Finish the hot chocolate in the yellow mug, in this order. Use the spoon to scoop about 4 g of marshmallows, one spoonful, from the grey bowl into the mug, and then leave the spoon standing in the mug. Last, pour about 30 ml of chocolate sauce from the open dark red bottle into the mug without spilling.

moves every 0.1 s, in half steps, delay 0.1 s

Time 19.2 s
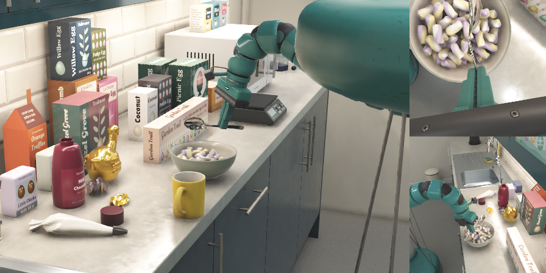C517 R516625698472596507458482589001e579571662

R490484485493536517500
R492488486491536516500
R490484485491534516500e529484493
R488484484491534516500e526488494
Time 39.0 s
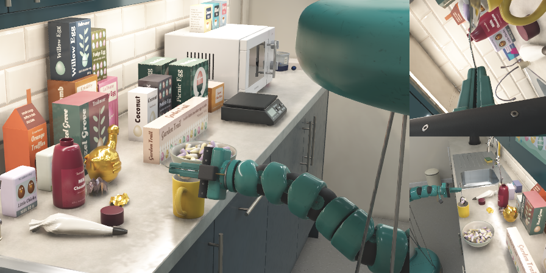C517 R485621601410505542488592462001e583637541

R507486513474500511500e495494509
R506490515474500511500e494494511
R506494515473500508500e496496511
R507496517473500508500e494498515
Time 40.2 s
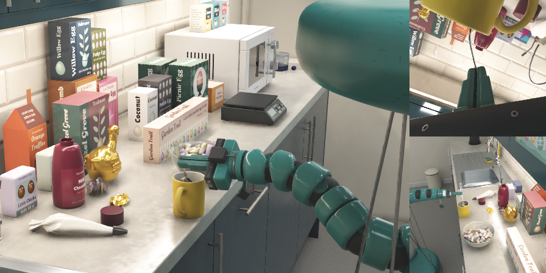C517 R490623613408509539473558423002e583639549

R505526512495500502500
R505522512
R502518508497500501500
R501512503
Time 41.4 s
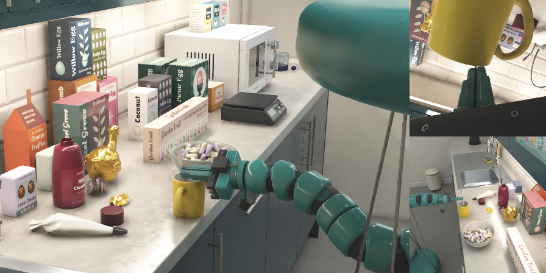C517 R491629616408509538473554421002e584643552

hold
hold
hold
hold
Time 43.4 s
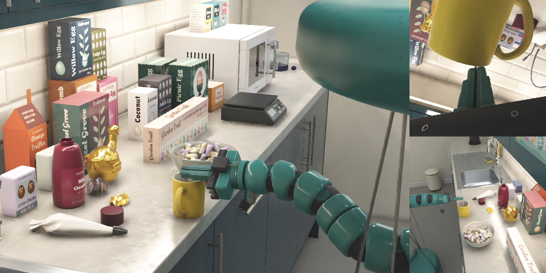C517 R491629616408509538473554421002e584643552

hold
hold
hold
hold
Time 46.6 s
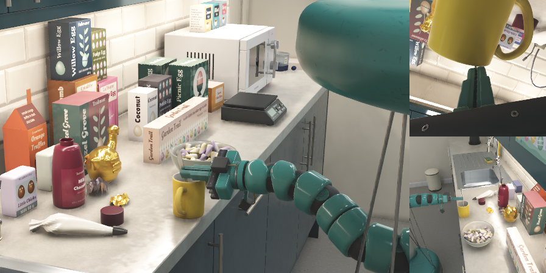C517 R491629616408509538473554421002e584643552

hold
hold
hold
hold
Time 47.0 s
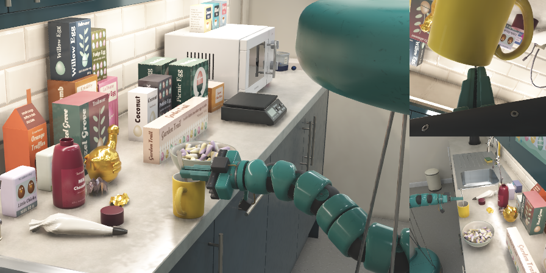C517 R491629616408509538473554421002e584643552

hold
hold
hold
hold
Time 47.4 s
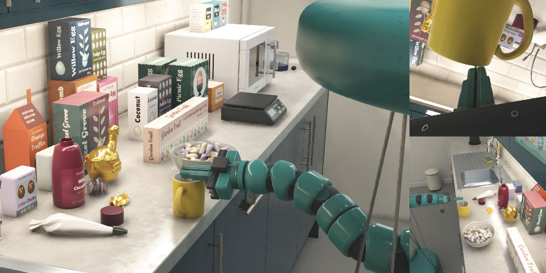C517 R491629616408509538473554421002e584643552

hold
hold
hold
hold
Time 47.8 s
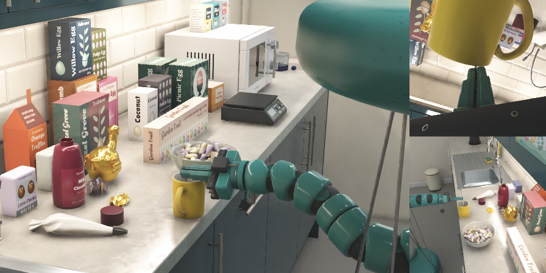C517 R491629616408509538473554421002e584643552

hold
hold
hold
hold
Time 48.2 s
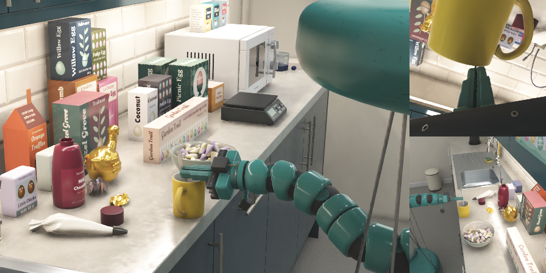C517 R491629616408509538473554421002e584643552

hold
hold
hold
hold
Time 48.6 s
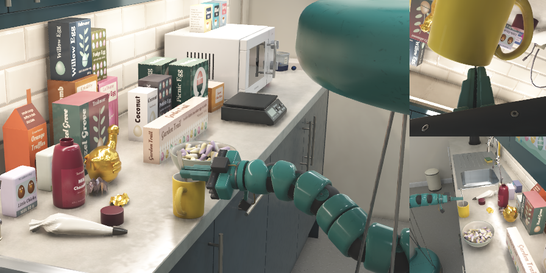C517 R491629616408509538473554421002e584643552

hold
hold
hold
hold
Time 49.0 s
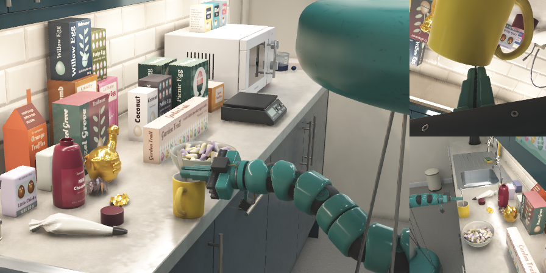C517 R491629616408509538473554421002e584643552

hold
hold
hold
hold
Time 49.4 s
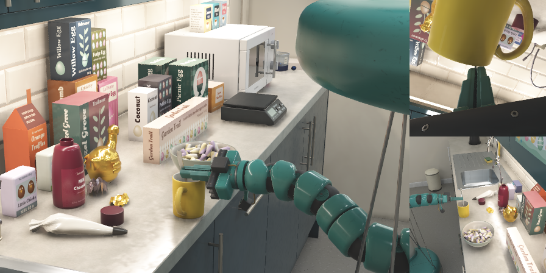C517 R491629616408509538473554421002e584643552

hold
hold
hold
hold
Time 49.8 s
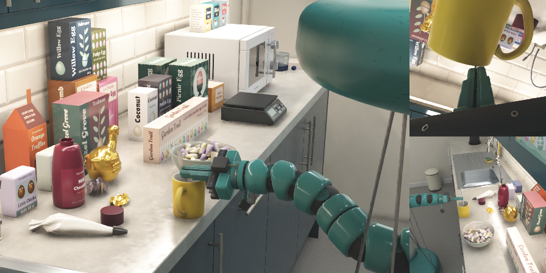C517 R491629616408509538473554421002e584643552

hold
hold
hold
hold
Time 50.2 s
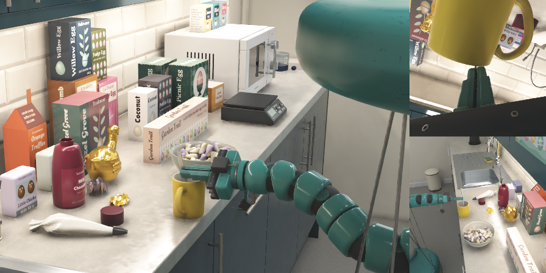C517 R491629616408509538473554421002e584643552

hold
hold
hold
hold
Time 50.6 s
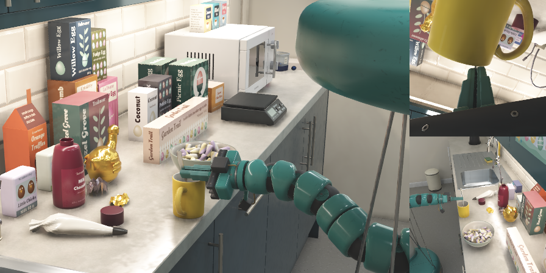C517 R491629616408509538473554421001e584643552

hold
hold
hold
hold
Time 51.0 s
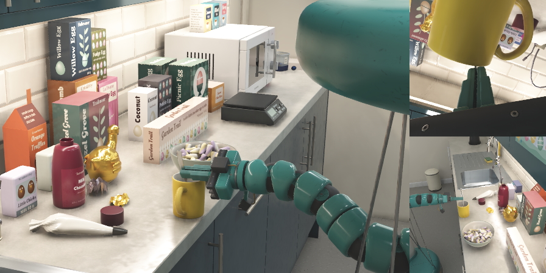C517 R491629616408509538473554421002e584643552

hold
R501500498500500500540
hold
hold
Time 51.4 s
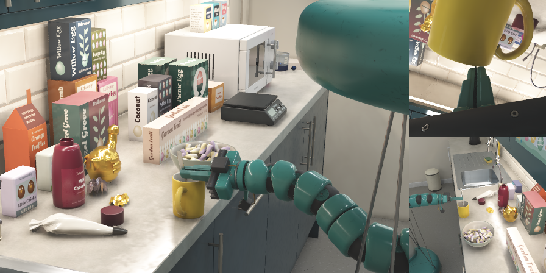C517 R491630616408510538473554421002e584643552

hold
hold
hold
R504498497
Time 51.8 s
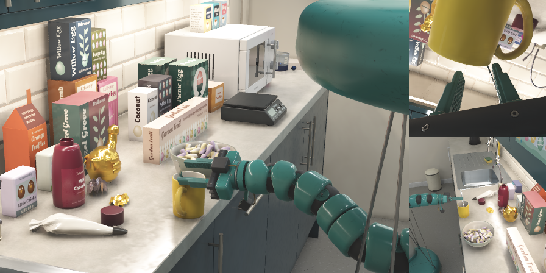C517 R491630616408509538473554421042e584643552

R516492491
R528484486503500499500
R533476486509498496500
R530470491518496492500
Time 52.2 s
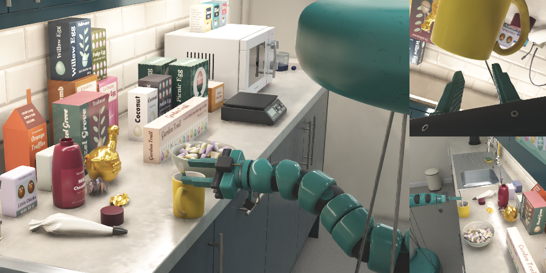C517 R495627614408510538473556421042e587642549

R515468497526494487500
R505464503531494485500
R501466503535494482500e488512539
R500464504535492482500
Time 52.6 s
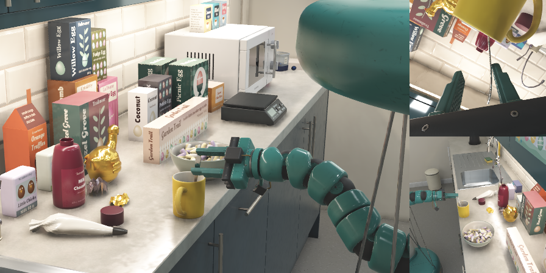C517 R498621614408512536483572433042e587643554

R500466504534492484500
R497466505534492484500
R495470504534492484500
R493474505534492484500
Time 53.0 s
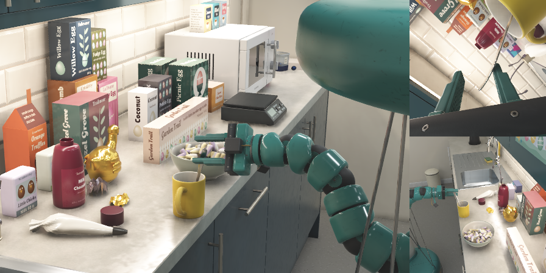C517 R498613615407514535496588453042e583644564

R490476506534490484500
R487476507534490484500
R485476507534490484500
R485476506534490484500
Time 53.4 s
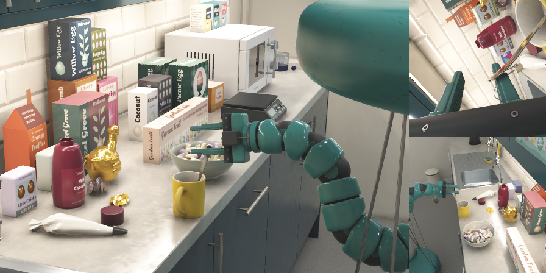C517 R496609617407516532509597477042e579642575

R488478505534490484500
R487476507534490484500
R483478507534490484500
R480482507533488486540
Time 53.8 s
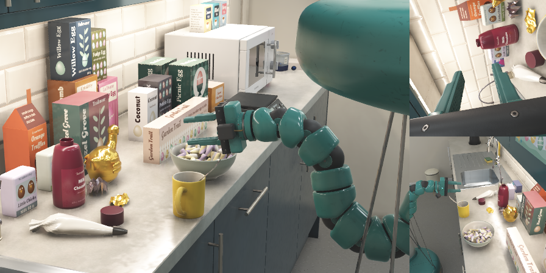C517 R492604618407520530522598503042e576638586

R476486507534488487540e489484553
R470488509534488487540
R466490509534488487540
R463492509534488487540
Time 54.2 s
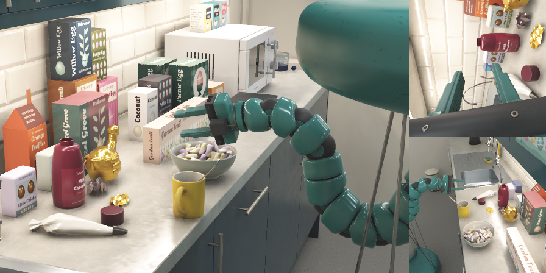C517 R487601621406522527530591529050e572634596

R461494508534488487540
R458496509534488487529
R458496509534488487500
R461496508534486487500
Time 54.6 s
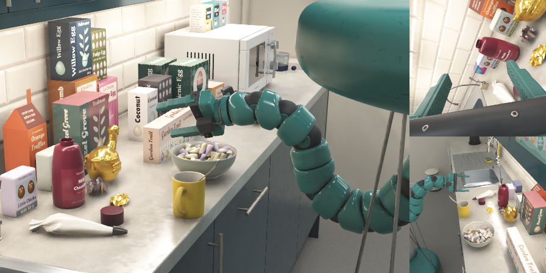C517 R478600624406525525535577554082e568629604

R459498507533486486500
R457496508532488488500
R455498507534488489500
R451504507534486487500
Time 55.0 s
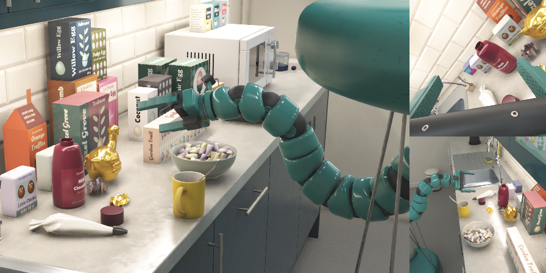C517 R469600626407528523536558573110e564624610

R446504507534486489500
R441508509534486489500
R435514506535486490500
R430518507535486490500
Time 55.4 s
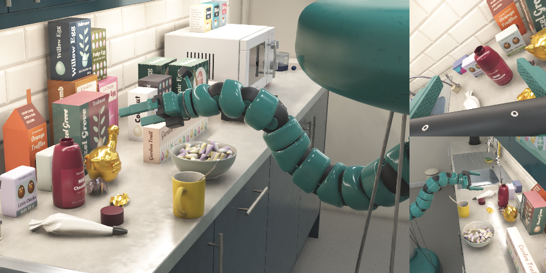C517 R455602629407531521530531590110e556618611

R425520507534484489500
R423530508534486489500
R417538509529488493500
R421548507522492494500
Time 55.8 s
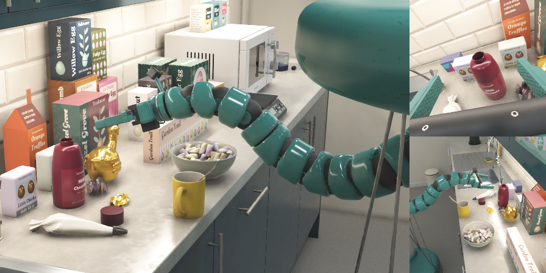C517 R440607632407533518523510597110e545613607

R439544503515494494500
R460536499
R480516498504500500500
hold
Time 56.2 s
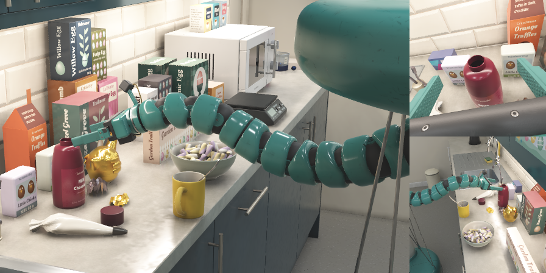C517 R429615634408534518519501598110e538610605

hold
hold
R502500496
hold
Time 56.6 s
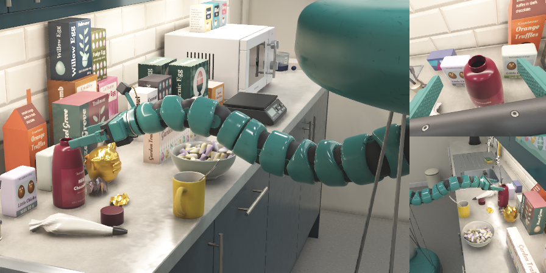C517 R428615633408534518519500598110e538610604

hold
R504498497
hold
hold
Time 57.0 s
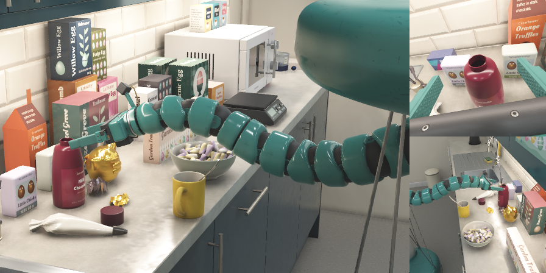C517 R429615633408534518519500598110e538611604

hold
hold
hold
Re501490494
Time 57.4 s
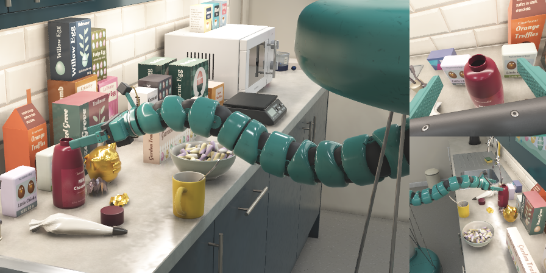C517 R429615633408534518519500598110e538611604

hold
R500500500500500500500e496484491
R488508505499500497500e488478493
R475514504498500495500
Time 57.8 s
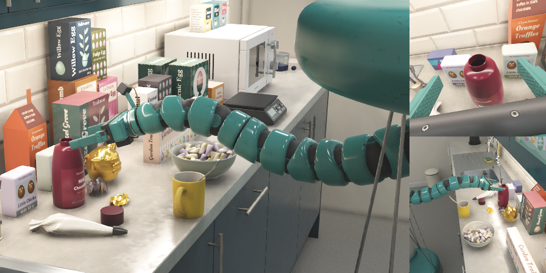C517 R428616633408534518519500598110e537607603

R461528508498500495500
R456536506498500495500e459456507
R466536504500500496500e467464514
R481536501500498496500
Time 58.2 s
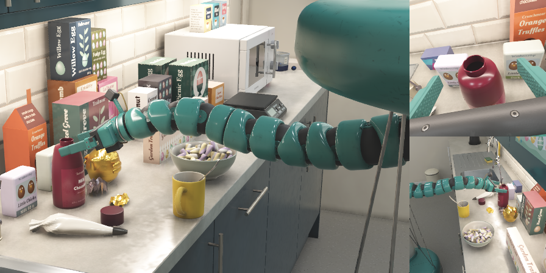C517 R420623635409538517519500598110e530599604

R493536501
R497536501
R500530500
R504520500503500499500
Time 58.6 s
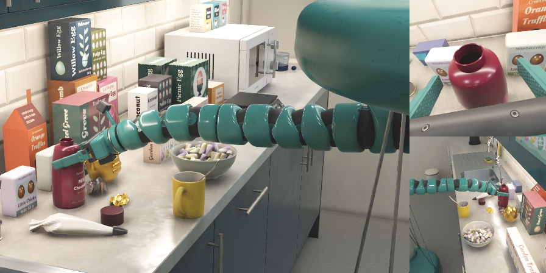C517 R417631636410539517518500598110e528595608

R507514499
hold
hold
R504498497500500500494
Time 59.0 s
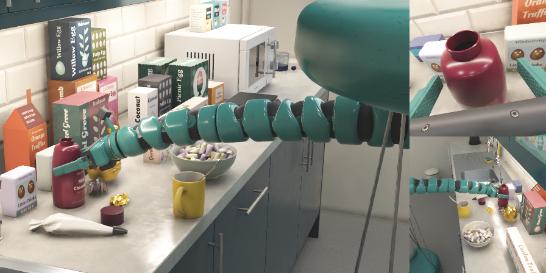C517 R418633636410540517518499598110e528596608

hold
hold
hold
hold
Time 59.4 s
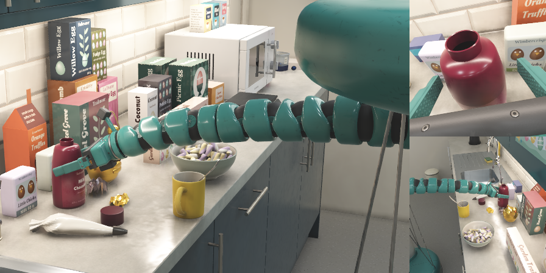C517 R418633636410540517518499598104e528595608

R503498499500500500494
hold
R504498497500500500494
hold
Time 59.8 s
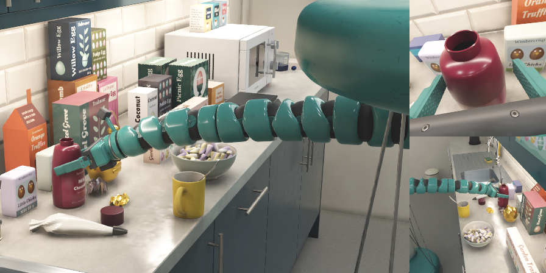C517 R418633636410540517518499598092e528595608

R503498499500500500494
hold
R502498496500500500494
hold
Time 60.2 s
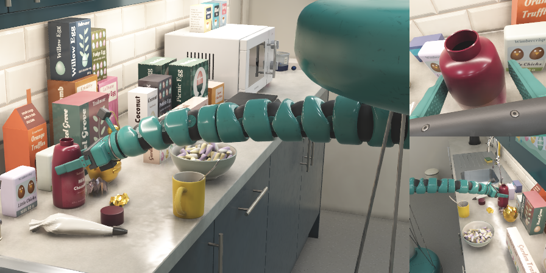C517 R418633636410540517518499598080e528595608

R503496499500500500494
hold
R503498499502500501494
hold
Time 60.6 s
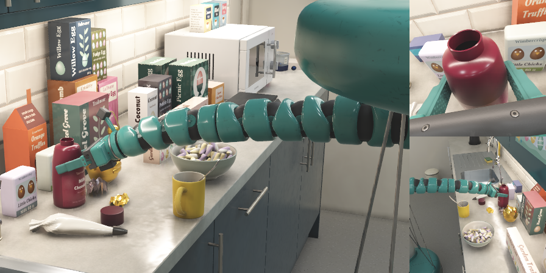C517 R418633636410540517518499598074e528595608

hold
R503498499500500500500
R503498499500500500494
hold
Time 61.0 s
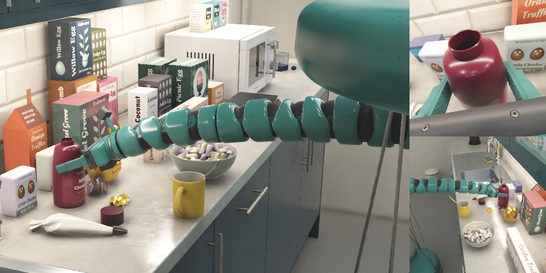C517 R418633636410540517518499598072e528596608

hold
hold
R500484496497500501500
R498466495496500503500
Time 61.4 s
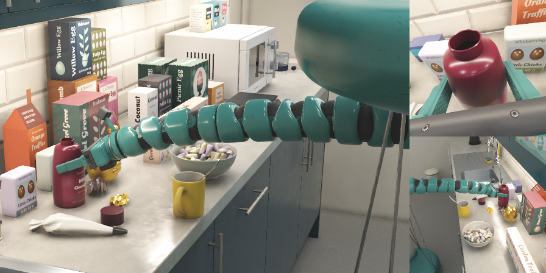C517 R418633636410540517518499598072e528595608

R504444493
R515436497
R520430497500500500500
R525412496
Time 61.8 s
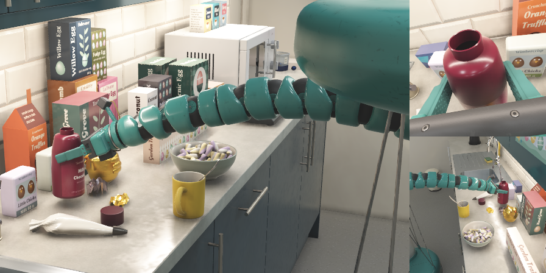C517 R419623635410539517519501598072e529577612

R530400498504500502500
R534430500504498500500e535446510
R528462499504496500500e535492519
R525478500506496501500e537518525
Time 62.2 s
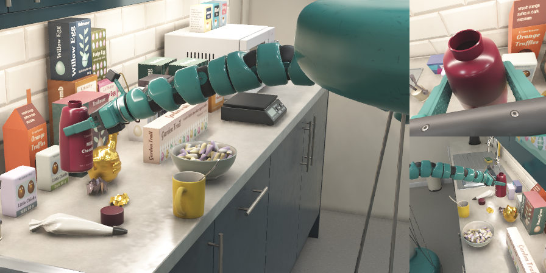C517 R425608635410539518519498598072e536564613

R524474502508498502500e534518521
R524472502508498502500e532510517
R525474500506498501500e532510517
R521478500505498503500e525512516
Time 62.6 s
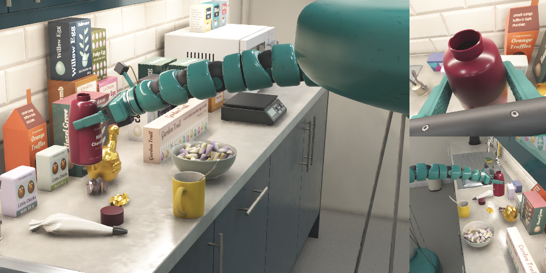C517 R430604636410538519517493598072e543566616

R512488500504498502500
R505492498
R507494499502500501500
R507494499504500502500
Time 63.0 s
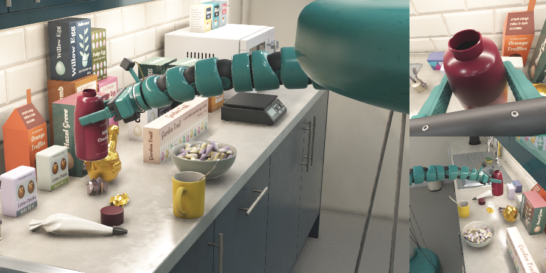C517 R433602637409538518516491598072e546567617

R508496498e505506503
R508496498502498501500
R508496498504498502500
R509496500504500500500
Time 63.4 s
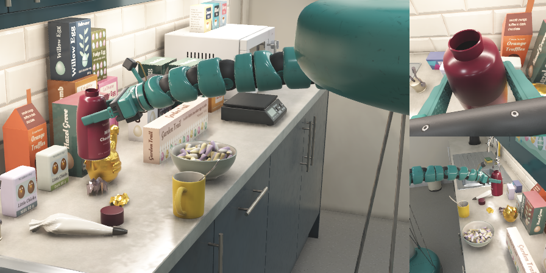C517 R434602637409537518516489598072e548567618

R509498500
R505496498
R505498498502498501500e507510508
R507498499504498500500e507512508
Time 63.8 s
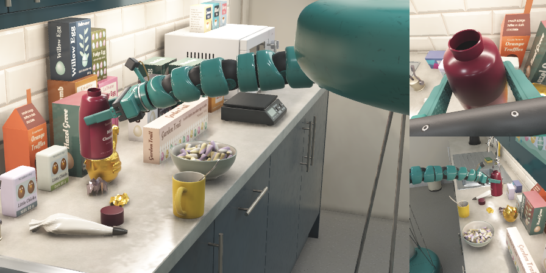C517 R435602637409537519516487598072e549567618

R510498499e508510507
R510496499e506508506
R508494498504500502500e510506503
R492484468505494503500e497520496
